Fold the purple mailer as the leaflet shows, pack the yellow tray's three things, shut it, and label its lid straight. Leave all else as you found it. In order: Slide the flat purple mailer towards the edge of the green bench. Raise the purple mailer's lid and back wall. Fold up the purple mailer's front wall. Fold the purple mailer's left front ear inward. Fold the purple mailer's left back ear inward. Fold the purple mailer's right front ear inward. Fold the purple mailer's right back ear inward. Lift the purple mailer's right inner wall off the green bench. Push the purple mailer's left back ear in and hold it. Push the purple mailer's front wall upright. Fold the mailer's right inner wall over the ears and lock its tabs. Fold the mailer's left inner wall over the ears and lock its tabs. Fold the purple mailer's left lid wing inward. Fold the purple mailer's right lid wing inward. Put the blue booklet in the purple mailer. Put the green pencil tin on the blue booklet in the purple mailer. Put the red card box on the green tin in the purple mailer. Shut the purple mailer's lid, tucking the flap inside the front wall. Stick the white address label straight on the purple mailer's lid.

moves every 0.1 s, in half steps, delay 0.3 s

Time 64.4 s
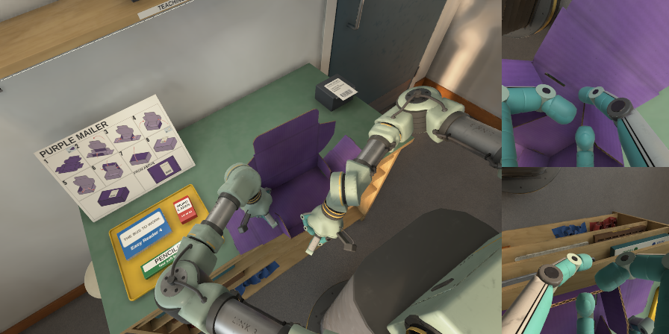C555 R518697317470593478405471506009t500500647i516510609m484509608e588630375 L483700342514599505402514489009t500500647i516491608m484491608e451633274

hold
R504496500
hold
hold
hold
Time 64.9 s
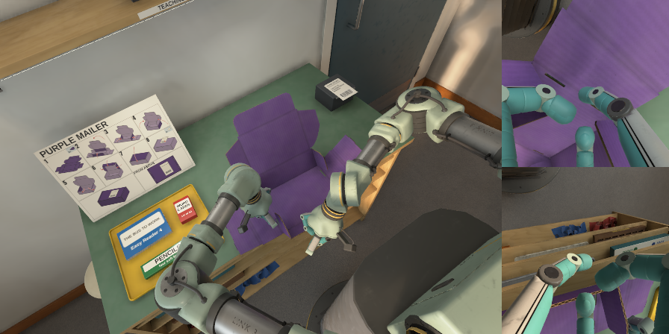C555 R518697317470593478405471506009t500500647i516510609m484509608e588630375 L483700342514599505402514489009t500500647i517491608m484490608e451633274

R500464493498506503500 L503466499
R500432493495508511500 L502434501
R515410521485498531500 L495392508
R533414561479484548500 L489376521500502500500
R543436612489474555500 L467396560503506499500
